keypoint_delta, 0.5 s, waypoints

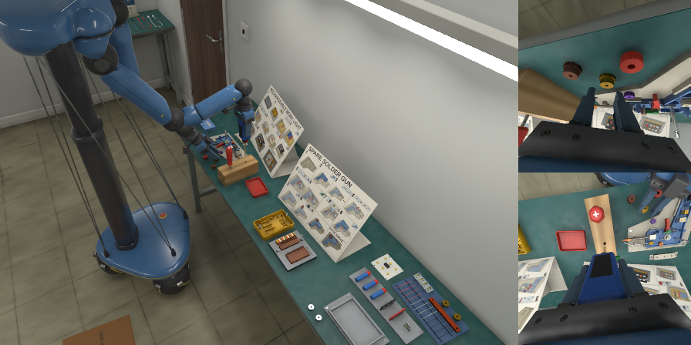R -56 1031 1392, 0 100 0, -55 0 83, 46. L -208 1248 1479, 64 77 5, -8 0 100, 33. Base. Camera 1289, 1 68 73, 100 -1 0

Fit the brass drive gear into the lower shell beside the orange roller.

R500499500494500508505500492 L500514500501499493500499507 B500500500
